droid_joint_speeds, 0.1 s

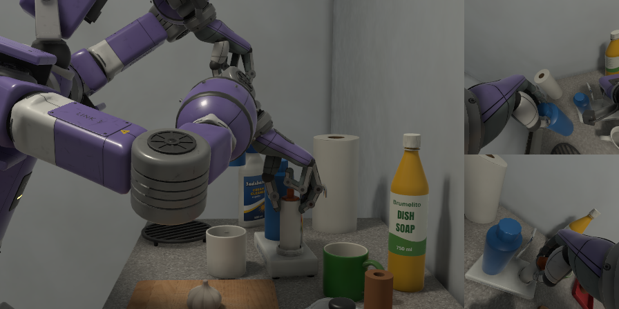R joints 101 37 -66 120 44 -99 73, 524 -87 121, 1 0 -100, 100 -6 1, 26, tips 15 25 124, 23 66 125, 6 66 125, -10 43 56. L joints 155 30 -86 119 91 -108 109, 434 69 311, -1 0 -100, -91 -42 1, 24, tips 16 -26 124, 24 -66 126, 7 -65 125, -10 -43 55. Torso joints 355. Base. Camera 365 -1027 371, 6 98 -17, 100 -6 -1

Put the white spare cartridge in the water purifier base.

[-0.03, -0.01, -0.02, -0.02, -0.03, 0.02, 0.00, 0.89, -0.013, 0.001, 0.009, 0.004, -0.002, 0.010, 0.000, 0.000, 0.000, 0.000, 0.000, 0.000, -0.01, 0.00, -0.01, -0.01, -0.01, 0.01, -0.01, 0.90, 0.000, 0.000, 0.000, 0.000, 0.000, 0.000, 0.000, 0.000, 0.000, 0.000, 0.000, 0.000, 0.000, 0.000, 0.000, 0.00]
